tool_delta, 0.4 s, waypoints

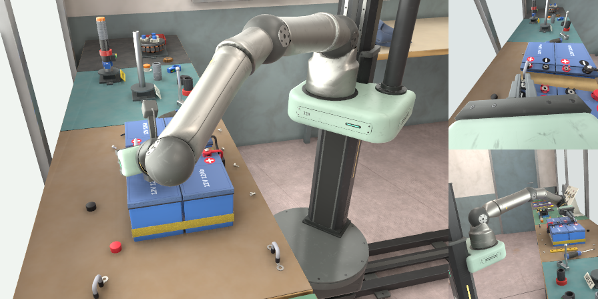R -183 411 704, -43 40 81, 88 1 47, 8. Camera 1312, 0 50 87, 100 1 0

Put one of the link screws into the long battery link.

R498500500500500500498
